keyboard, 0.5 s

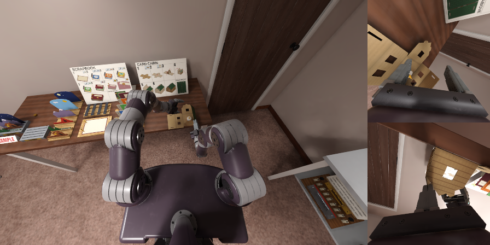R 86 750 487, -14 -12 98, -87 49 -6, 1. L -29 727 611, 59 61 52, 39 -79 48, 84. Base. Head 0 57. Camera 839, 0 84 54, 100 0 0

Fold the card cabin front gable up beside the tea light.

R> d1 f2 s6 i4 j1 x1 L> a7 f5 w40 i21 e7 j10
